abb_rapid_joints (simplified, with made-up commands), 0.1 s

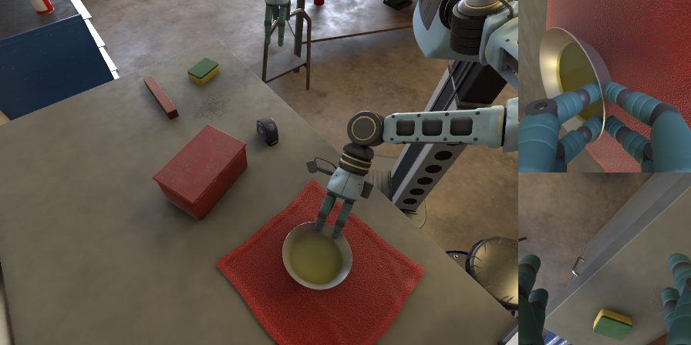R joints 93 -2 -79 60 -93 101 153, 506 58 179, 0 0 -100, 0 100 0, 112, tips 19 -66 131, 19 66 131, -19 66 131, -19 -66 131. L joints 71 115 -96 127 -145 70 -75, 305 606 61, 20 65 -73, -21 -70 -68, 0, tips 19 5 129, 19 -8 131, -19 -7 130, -19 6 130. Torso joints 736. Camera 371 906 676, 14 -55 -82, -98 -20 -4
T_ROB_R: MoveAbsJ [93.0,-2.4,-78.9,60.2,-92.8,101.0,152.7], v10, fine, tool0;
T_ROB_R: g_MoveTo 111.7;
T_ROB_R: Set_thumb [18.6,-65.8,131.2];
T_ROB_R: Set_index [18.6,65.7,131.2];
T_ROB_R: Set_middle [-18.6,65.7,131.2];
T_ROB_R: Set_ring [-18.6,-65.7,131.2];
T_ROB_L: MoveAbsJ [70.7,115.1,-96.4,127.2,-144.7,70.2,-75.1], v10, fine, tool0;
T_ROB_L: g_MoveTo 0.0;
T_ROB_L: Set_thumb [19.3,4.8,129.0];
T_ROB_L: Set_index [18.6,-8.0,130.6];
T_ROB_L: Set_middle [-18.6,-7.5,130.4];
T_ROB_L: Set_ring [-18.6,6.1,130.0];
Set_torso [735.9];

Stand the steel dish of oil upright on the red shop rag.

T_ROB_R: MoveAbsJ [93.0,-2.4,-78.9,60.3,-92.8,101.0,152.7], v10, fine, tool0;
T_ROB_L: MoveAbsJ [69.6,116.5,-97.6,127.1,-146.1,68.6,-74.3], v100, fine, tool0;
T_ROB_L: Set_thumb [18.8,-18.2,114.0];
T_ROB_L: Set_index [18.6,30.6,99.1];
T_ROB_L: Set_middle [-18.6,31.0,99.1];
T_ROB_L: Set_ring [-18.6,-31.4,99.8];
